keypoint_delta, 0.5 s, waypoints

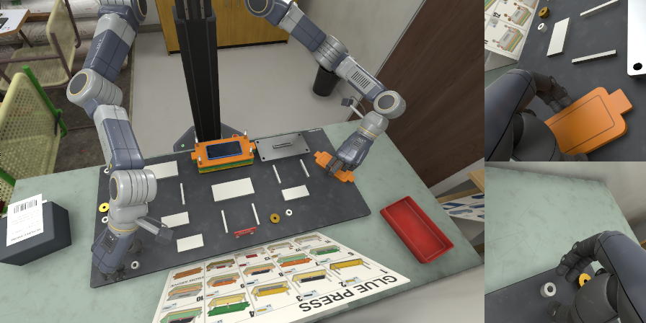R -241 601 85, 0 100 0, -58 0 -81, 31, tips 15 24 124, 23 70 125, 6 70 126, -10 41 66, -21 39 60. L 347 627 394, -1 100 -2, 68 2 73, 58, tips 15 -9 124, 24 -82 125, 6 -82 126, -10 -42 60, -21 -41 54. Base. Camera 654, 4 84 54, 100 -5 0

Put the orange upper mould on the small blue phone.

R500500500500499501501499500t500499500i500500500m500500500r500500500l501500500 L512501503473499502531499498t500494500i499503500m500502500r500500500l500500500 B500500500
